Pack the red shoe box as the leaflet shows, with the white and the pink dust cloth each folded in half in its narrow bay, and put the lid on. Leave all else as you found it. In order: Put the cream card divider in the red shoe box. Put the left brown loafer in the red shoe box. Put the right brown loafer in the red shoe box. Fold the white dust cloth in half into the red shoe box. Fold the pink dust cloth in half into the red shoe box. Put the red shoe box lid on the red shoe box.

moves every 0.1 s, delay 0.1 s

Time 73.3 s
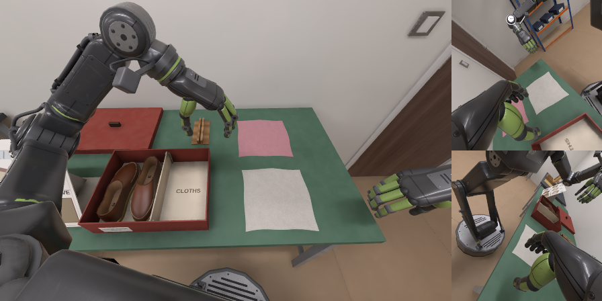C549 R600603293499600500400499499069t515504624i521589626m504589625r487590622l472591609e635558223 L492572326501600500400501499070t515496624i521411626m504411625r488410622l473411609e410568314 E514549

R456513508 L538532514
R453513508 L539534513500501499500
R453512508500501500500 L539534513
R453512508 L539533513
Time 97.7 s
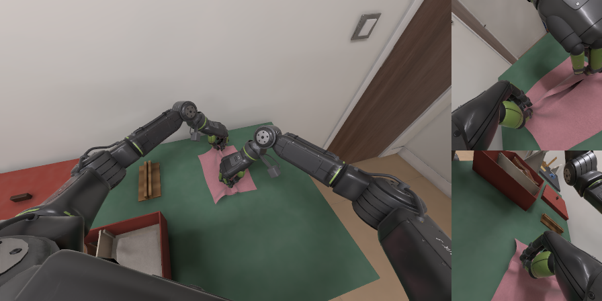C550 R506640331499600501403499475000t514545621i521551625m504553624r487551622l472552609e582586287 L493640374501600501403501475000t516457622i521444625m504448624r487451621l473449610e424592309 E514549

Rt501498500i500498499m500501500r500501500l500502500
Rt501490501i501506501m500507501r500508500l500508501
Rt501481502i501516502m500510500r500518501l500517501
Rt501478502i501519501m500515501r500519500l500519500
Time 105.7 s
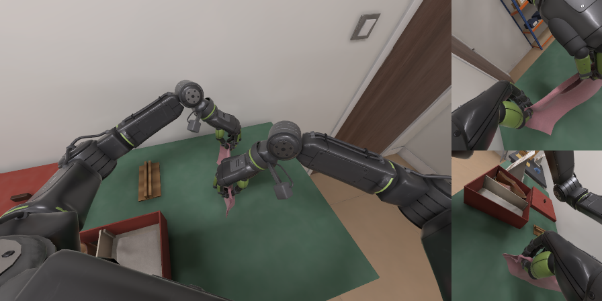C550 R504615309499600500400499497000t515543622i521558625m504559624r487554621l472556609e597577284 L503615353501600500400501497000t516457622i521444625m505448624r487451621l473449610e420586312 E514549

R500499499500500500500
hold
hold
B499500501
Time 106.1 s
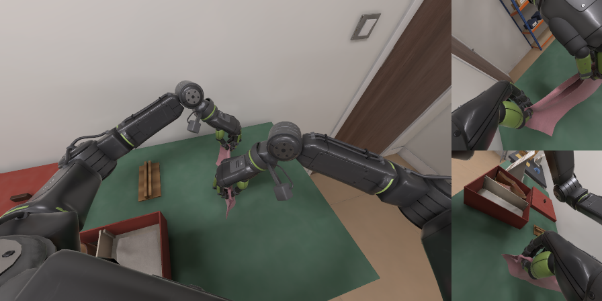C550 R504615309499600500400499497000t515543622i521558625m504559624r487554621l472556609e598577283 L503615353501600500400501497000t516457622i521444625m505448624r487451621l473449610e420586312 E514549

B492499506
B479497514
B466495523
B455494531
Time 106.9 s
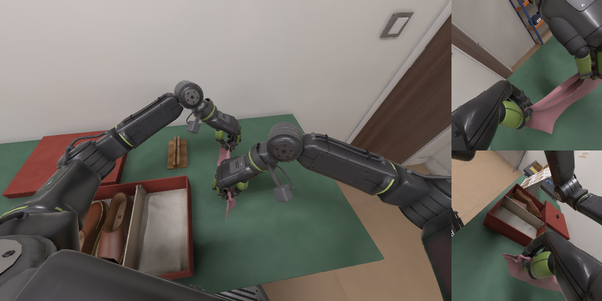C550 R504614308499600500400499497000t515543622i521558625m504559624r487554621l472556609e600577285 L503614353501600500400501497000t516457622i521444625m505448624r487451621l473449610e422586317 E514549

B447492537
B455493532
B466495524
B478497515
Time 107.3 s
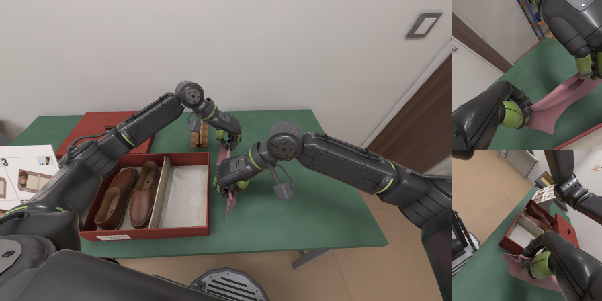C549 R504614310499600500400499497000t516543622i521558625m504559624r487554621l472556609e599577286 L503615354501600500400501497000t516457622i521444625m505448624r487451621l473449610e422586316 E514549

hold
hold
hold
hold
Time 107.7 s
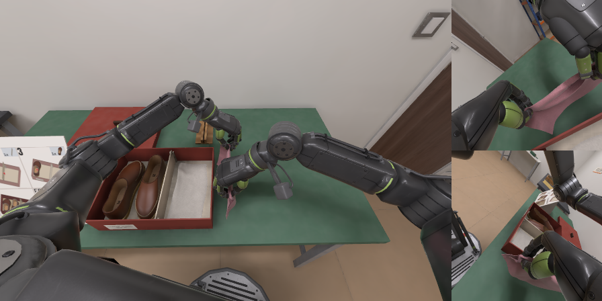C550 R504615309499600500400499497000t516543622i521558625m504559624r487554621l472556609e597577284 L503615354501600500400501497000t516457622i521444625m505448624r487451621l473449610e421586312 E514549

hold
hold
hold
hold
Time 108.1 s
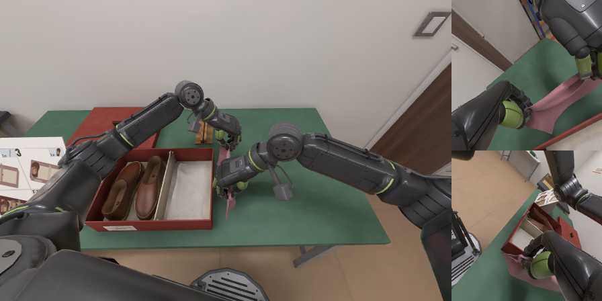C550 R504615309499600500400499497000t516543622i521558625m504559624r487554621l472556609e598577284 L503615353501600500400501497000t516457622i521444625m505448624r487451621l473449610e420586312 E514549

hold
hold
hold
hold
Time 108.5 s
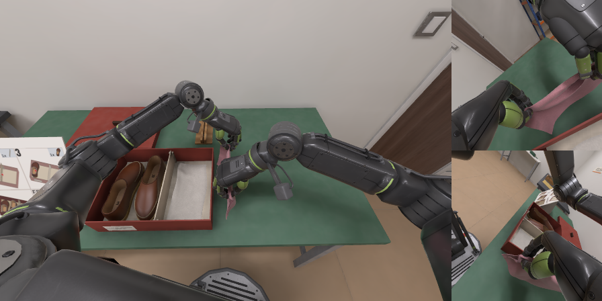C550 R504615309499600500400499497000t516543622i521558625m504559624r487554621l472556609e597577283 L503615353501600500400501497000t516457622i521444625m505448624r487451621l473449610e420586312 E514549

hold
R491508500 L489502498
R480517502 L477505497
R471520502 L468509497
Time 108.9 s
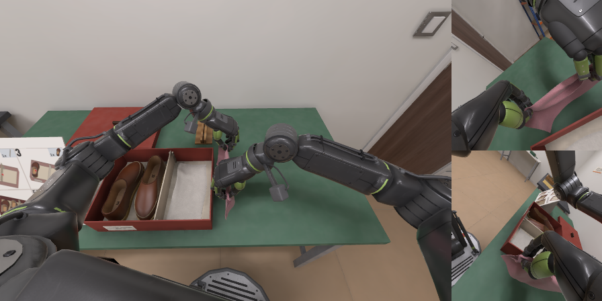C550 R501617309499600500400499497000t516543622i521558625m504559624r487554621l472556609e596578284 L499616353501600500400501497000t516457622i521444625m505448624r487451621l473449610e418586311 E514549

R469518501 L465513497
R472514500 L466517498
R477511499 L470518498
R478510499 L473520498
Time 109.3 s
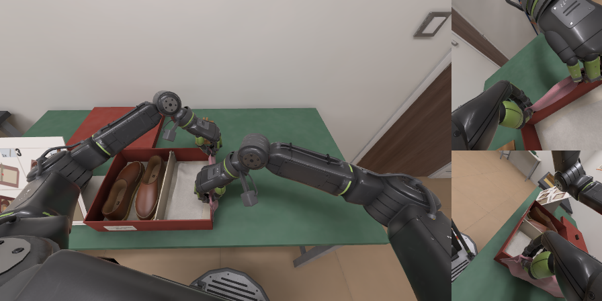C550 R489625310500600499400500497000t516543622i521558625m504559624r487554621l472556609e586583288 L485622352501600500400501497000t516457622i521444625m505448624r487451621l473449610e409587304 E514549

R477513498 L474521498
R478518498 L476522498
R480521499 L478523499
R482521499501501503500 L481523499
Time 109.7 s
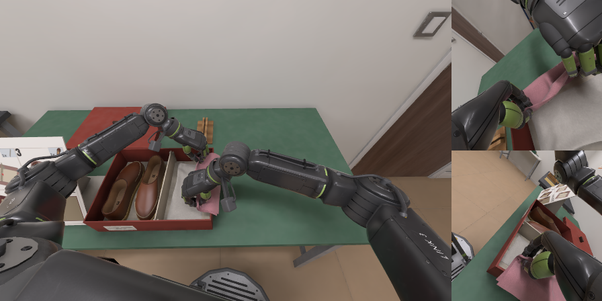C550 R478633310499600499400499497000t516543622i521558625m504559624r487554621l472556609e574588289 L473634352501600500400501497000t516457622i521444625m505448624r487451621l473449610e401588297 E514549

R485521498501500506500 L482521499500500501500
R488516498501500510500 L484515498500500502500
R491511499500500513500 L486510498500500503500
R493507499500500515500 L488506499
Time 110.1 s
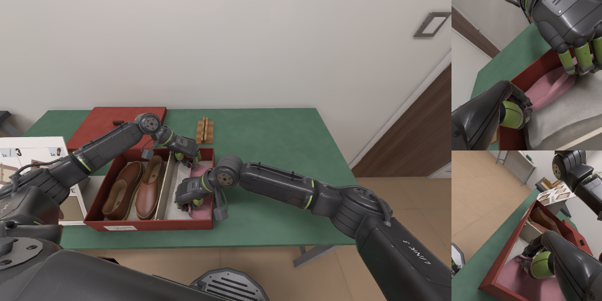C550 R472640309489599500401489497000t516543622i521558625m504559624r487554621l472556609e572593286 L466641351500600500400500497000t516457622i521444625m505448624r487451621l473449610e399589294 E514549

R494506499500500515500 L490505499500500502500
R495505499500500513500 L491503499500500502500
R496503499500501510500e502511490 L493502498500500502500
R498501499500501506500e501505495
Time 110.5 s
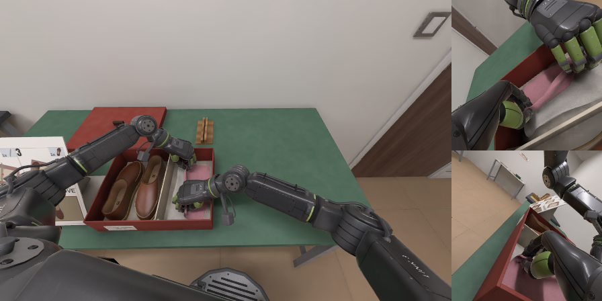C550 R468643309469595499405469497000t516543622i521558625m504559624r487554621l472556609e574602280 L461643351497600500400497497000t516457622i521444625m505448624r487451621l473449610e397589293 E514549

R500500499 L500500499
hold
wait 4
Ri500491497
Rt501502499i500496498m500501500r500504501l500504500 Lt500497499i499505498m500498500r500495501l499495500
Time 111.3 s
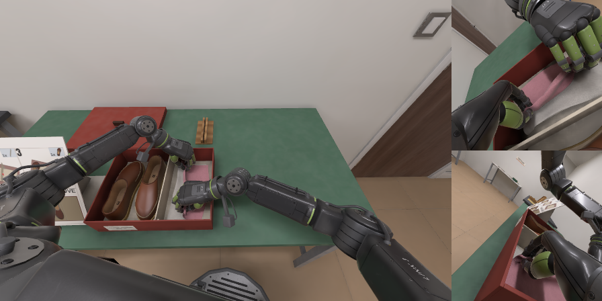C550 R468644310466594499406466498000t516543622i521558625m504559624r487554621l472556609e574603278 L461644351496600500400496497000t516457622i521444625m505448624r487451621l473449610e397588292 E514549

Rt500491502i500504500m500505501r500510501l500508500 Lt499507501i500496499m499491500r500488501l498488501
Rt499484502i500509500m500508501r500513500l500509500 Lt499514502i500491500m499487501r500485500l500486500
Rt499483503i500509501l501509500 Lt499515502i500490500m500488501
Rt499489501l500507500 Lm500494501r500493500l501494499
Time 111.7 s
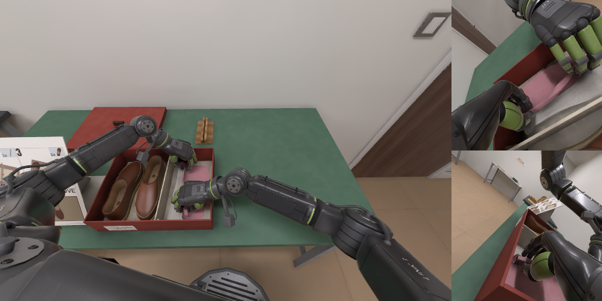C550 R468644310466594499406466498016t515533624i521564625m504565625r487565622l472564609e574603278 L461644351496600500400496497012t515466623i521439625m504438625r487439622l472437610e397588292 E514549

Rt500496500i500502500l500504500 Lt500504501i500498500l500496499
Rl500502500
R500498499 L500498499t500499500
R496495498 L500495499
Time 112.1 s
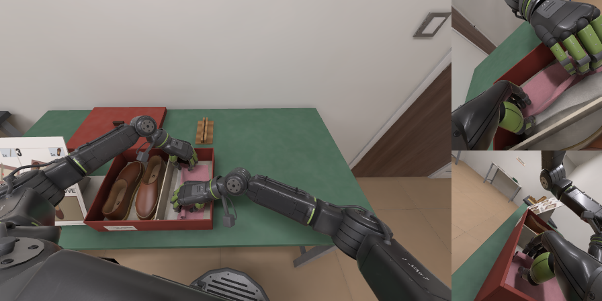C550 R468644310466594499406466498026t515526624i521567625m504567625r487568621l472570609e574603278 L461644351496600500400496497023t515473625i521435625m504434626r487434622l472432609e397588292 E514549

R491491498 L501491499
R490487498 L502485498
R493480499500499500500 L503478499
R500468499500499498500 L506468499
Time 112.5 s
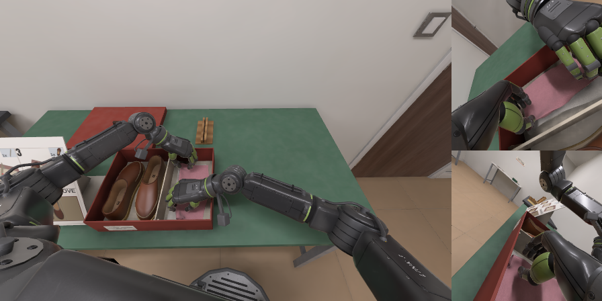C550 R464640309466594499406466498026t515526624i521567625m504567625r487568621l473570609e572602280 L461639351496600500400496497022t515472624i521435625m504434626r487434622l472432609e396587293 E514549

R507459499500500495500 L510460499
R513458500500501490500 L514459499500500499500
R515462499500500486500 L516462499500500498500e503490510
R515465499501500484500 L516465499500500497500
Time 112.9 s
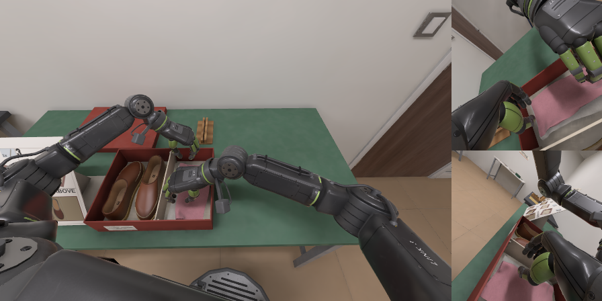C550 R468623310476597499403476498026t515526624i521567625m504567625r487568621l472570609e574592286 L465623351497600500400497497022t515472624i521435625m504434626r487434622l472432609e396583296 E514549

R514469499501500485500 L514469499
R512474499500500487500e495467514 L512476499500500498500
R510481499500500490500e496475510 L509482499
R506490499e497487505 L505490499500500499500
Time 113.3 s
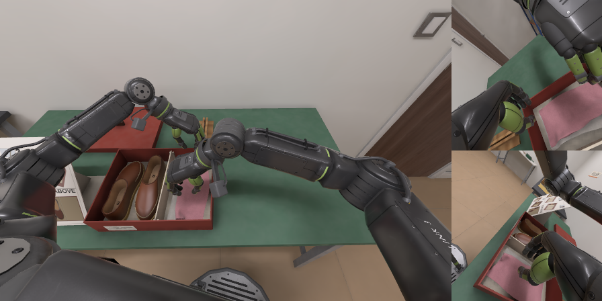C550 R474611310497600500400497498026t515526624i521567625m504567625r487568621l472570609e573577294 L471611351500600500400500497022t515472624i521435625m504434626r487434622l472432609e398580300 E514549

hold
hold
hold
hold
R503498498 L498499499t500502500i500498500m500499500r500498500l500499500
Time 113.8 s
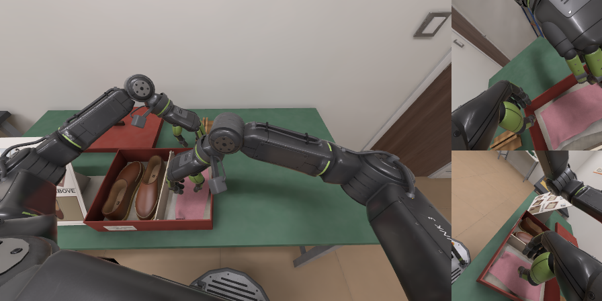C550 R475610310500600500400500498026t515526624i521567625m504567625r487568621l472570609e572574295 L472610351501600500400501497022t515472624i521435625m504434626r487434622l472432609e399580300 E514549

R519494497500502500500 L486497499500496500500t500514500i500487500m500487500r500488500l501489500
R537489496500505500500 L472496499500491500500t500525500i500475500m500479500r501481501l500479500
R548486495500507500500 L462495500501488499500l500481500
R551485494500508500500 L456495500501486499500m500486500r500485499l500489499
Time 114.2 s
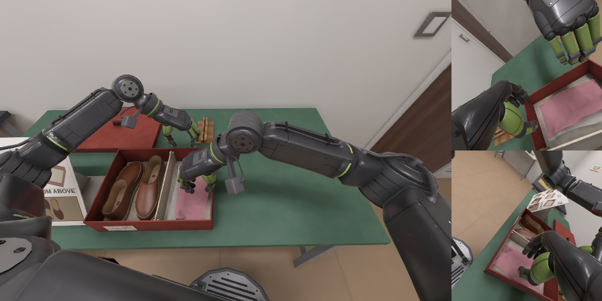C550 R486607309499600501400499503026t515526624i521567625m504567625r487568621l472570609e580573293 L463609352501600500401501489055t515488625i521417626m504419626r488420623l472417609e394578296 E514549

R552485494499508500500 L452494501500485499500l501497500
R551485494499507499500 L452495501500486500500
R552485495499507499500 L452495501500486500500l500499500
R552485495500507500500 L453495501500486499500l500498499
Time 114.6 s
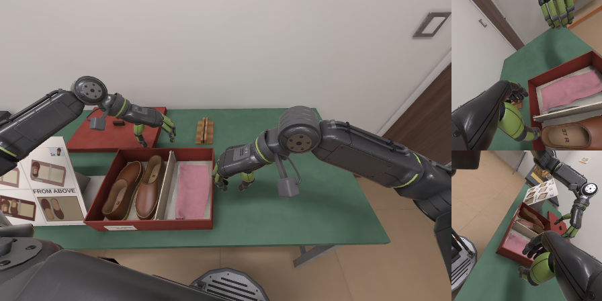C550 R511600307500600500401500516026t515526624i521567625m504567625r487568621l473570609e605570281 L439607353503600501407503465072t515497624i521410625m504410626r487409621l473410609e380566280 E514549

R552485495500508500500e539488466 L460495501500488500500
R553485494499508499500 L470496500500491500500
R552485495499507499500 L484498499500495500500
R552486495499507500500 L495499499l500501501
